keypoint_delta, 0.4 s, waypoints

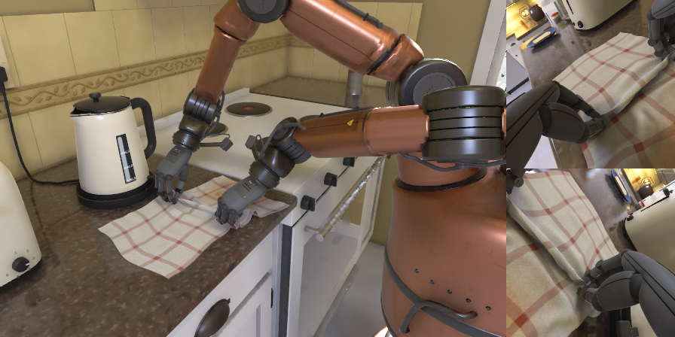R -178 427 734, -6 100 2, -57 -2 -82, 0, tips 14 37 102, 18 49 105, 3 47 105, -11 44 102. L -58 428 646, -28 92 27, 69 1 72, 0, tips 14 -34 103, 14 -46 104, 6 -38 53, -8 -36 47. Camera 1353, 0 43 90, 100 0 0

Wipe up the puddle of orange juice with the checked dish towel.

R497474492500500502501500502t502519491i499486495m501493497r500499500 L494474493501500500501500500t501486494i503514494m500500500r500500500
